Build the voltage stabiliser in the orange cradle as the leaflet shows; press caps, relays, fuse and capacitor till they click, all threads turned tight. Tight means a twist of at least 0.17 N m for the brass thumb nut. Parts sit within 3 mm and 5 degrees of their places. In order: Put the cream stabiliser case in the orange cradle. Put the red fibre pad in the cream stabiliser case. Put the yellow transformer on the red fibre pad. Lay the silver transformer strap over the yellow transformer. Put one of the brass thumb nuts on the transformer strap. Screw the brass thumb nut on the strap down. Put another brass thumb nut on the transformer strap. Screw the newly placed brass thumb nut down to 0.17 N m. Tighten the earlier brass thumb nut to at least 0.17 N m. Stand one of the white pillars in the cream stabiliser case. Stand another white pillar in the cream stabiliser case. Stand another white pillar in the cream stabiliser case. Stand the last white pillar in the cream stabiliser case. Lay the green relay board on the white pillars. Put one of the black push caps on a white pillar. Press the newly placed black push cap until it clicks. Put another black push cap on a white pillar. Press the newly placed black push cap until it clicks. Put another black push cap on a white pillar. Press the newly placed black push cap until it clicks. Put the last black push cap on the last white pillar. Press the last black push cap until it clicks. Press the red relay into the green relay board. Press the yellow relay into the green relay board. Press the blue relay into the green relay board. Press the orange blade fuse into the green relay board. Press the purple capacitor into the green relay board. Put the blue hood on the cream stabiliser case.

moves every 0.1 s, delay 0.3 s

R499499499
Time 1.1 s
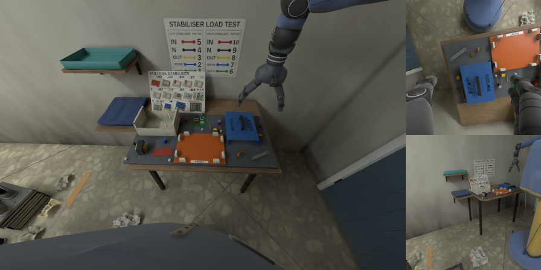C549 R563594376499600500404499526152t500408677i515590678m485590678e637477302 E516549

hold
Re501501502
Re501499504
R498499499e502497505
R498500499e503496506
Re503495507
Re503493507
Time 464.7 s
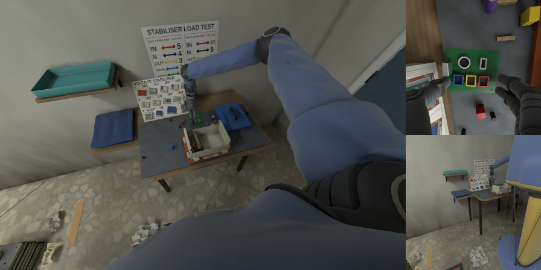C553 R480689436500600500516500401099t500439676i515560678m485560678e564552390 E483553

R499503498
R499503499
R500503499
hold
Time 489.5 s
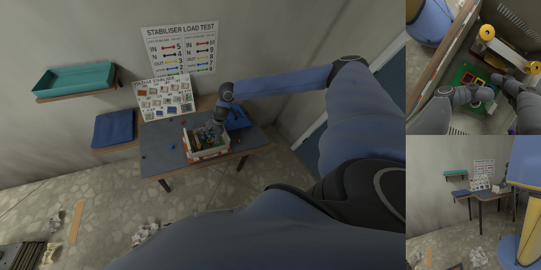C553 R512682375482598499430488571017t500522640i515547678m485576679e628566368 E483553

R502507496499500500500m500497500
R502508497m500493501
Rm500488503
R501505498m500485504
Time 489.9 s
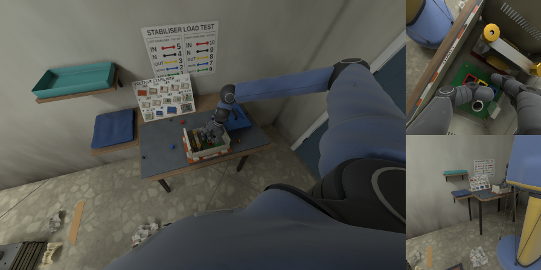C553 R512684374481598500431487571019t500522640i515547678m485581677e629568367 E483553

Rm500486504
Rt500500501m500486504
hold
R501503498t500500502
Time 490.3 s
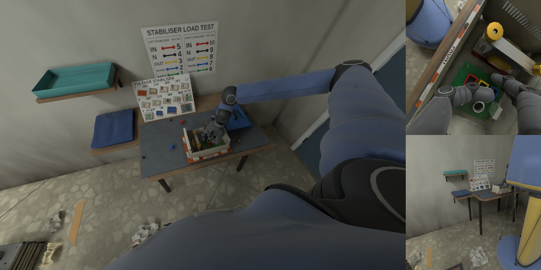C553 R512685374480598501431485570020t500522639i515547678m485582676e631569366 E483553

R499499499t500500502
R498494501t500500501m500486504
R497488501t500500498m500486504e493491506
R498482500m500486503e497487504
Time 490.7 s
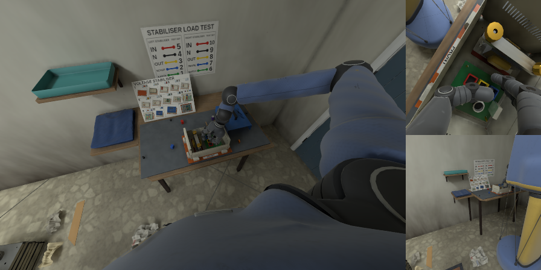C553 R513685374479598501431485570020t500522641i515547678m485581676e631569365 E483553

R498472500m500495501e499486502
R498464500t500500499m500505499e503483500
R498464501500499499500m500509498e500483501
R495467504500497499500t500500501m500508498e497483503
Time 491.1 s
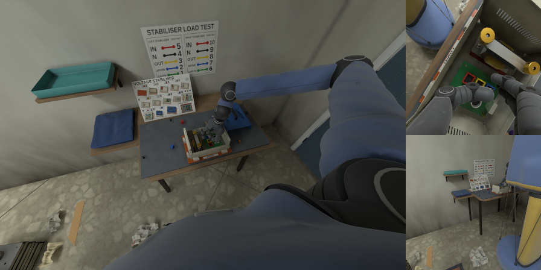C553 R512679374481598499431487571012t500522639i515547678m485567680e630566367 E483553

R489475510500495499500e490488507
R483483516500492499500m500503499e483492511
R475492524501488499500t500500502e472495517
R468496532502484499500t500500502e464495521
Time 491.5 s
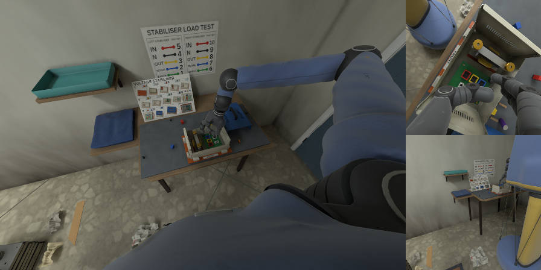C553 R510665376481598499429487569016t500522639i515547678m485574679e629558368 E483553

R463498536502482498500t500500501e457496522
R462498537503482498500t500500497e455496522
R461498538503482499500t500500497e454495521
R462500537503482499500
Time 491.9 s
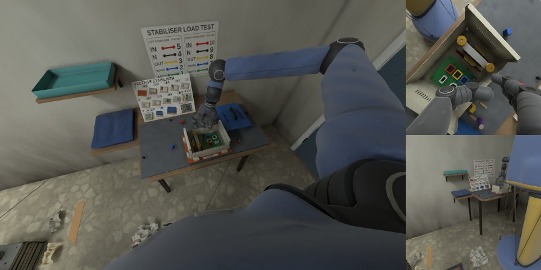C553 R499663388483599496416488554017t500522642i515547678m485576678e618555375 E483553

R462496538504482500500
R462499537504481500500e455495515
R462499538504481500500t500500501e453493513
R462498538504482500500
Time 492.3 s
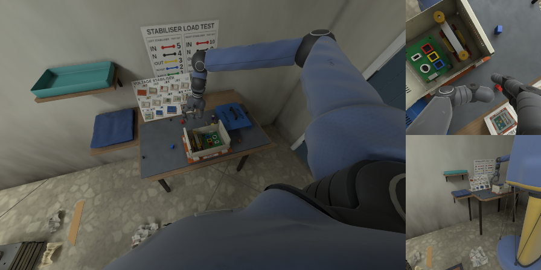C553 R484662404487599495405489529017t500522639i515547678m485576678e598552383 E483553

R463501537504482500500t500500502
R464504536503482500500t500500502
R467511533503484500500t500500502e451502506
R471520528503486501500t500500501
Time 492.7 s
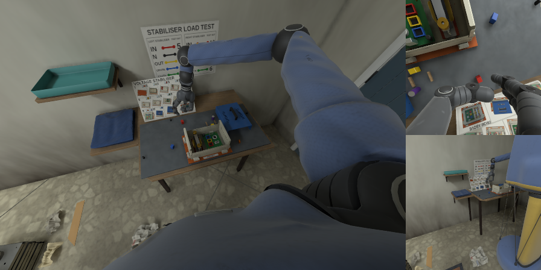C553 R468662421488599495401488501017t500522640i515547678m485576678e578550389 E483553

R478529521503489501500t500500497
R484537515503492501500t500499497
R490538509
R496534504502498500500t500500499
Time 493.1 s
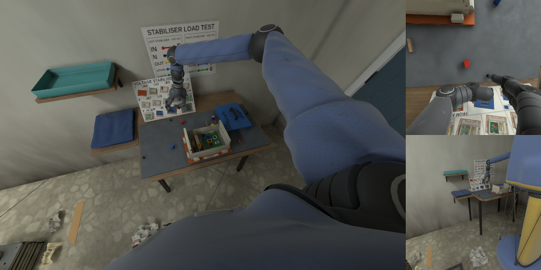C553 R455669435489599494403488478017t500522642i515547678m485576678e557550391 E483553

R499526501
R500517499t500500501e494510499
R500507499
R499501498t500500502
